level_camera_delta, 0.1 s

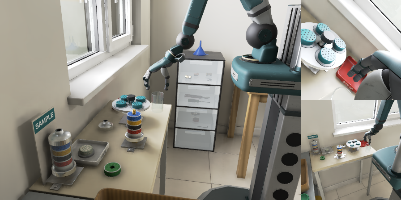R 33 338 1041, 0 100 -1, -99 0 15, 65, tips 15 6 124, 22 87 126, 4 87 125. Base. Camera 1281, 0 36 93, 100 -1 0

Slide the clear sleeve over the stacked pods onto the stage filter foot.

R504515518501504500501t500500500i500500500m500500500 B500500500
